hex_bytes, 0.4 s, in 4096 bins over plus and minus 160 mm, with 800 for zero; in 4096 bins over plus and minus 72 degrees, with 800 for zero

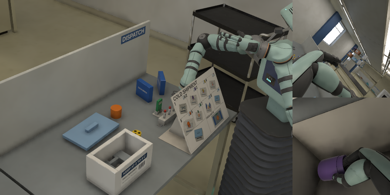R 323 1107 1541, -5 10 -99, 52 85 6, 0, tips 14 32 104, 18 44 105, 4 45 105. L 357 529 1299, -58 -8 81, 80 9 59, 81, tips 13 10 103, 18 -89 104, 3 -89 105. Base. Camera 2036, 4 54 84, 100 -7 0

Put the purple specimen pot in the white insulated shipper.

84370F737800800800FFF800800800800800800800800800800800800800800800000800800800800800800800800800800800800
